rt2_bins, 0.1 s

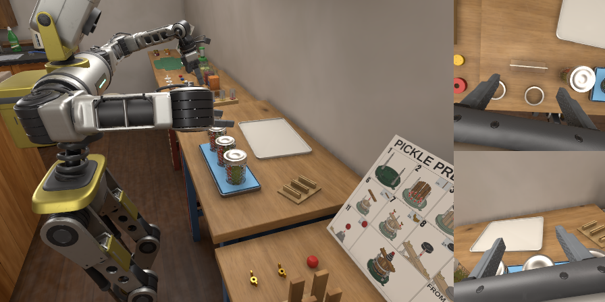R 446 17 1044, 94 23 -26, 24 -97 0, 82. L 404 420 1062, 29 0 -96, 0 -100 0, 92. Base. Camera 333 -821 1413, 12 86 -50, 99 -16 -3

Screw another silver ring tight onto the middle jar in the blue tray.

0 127 128 122 128 128 130 65 127 127 133 128 129 128 41 128 128 128
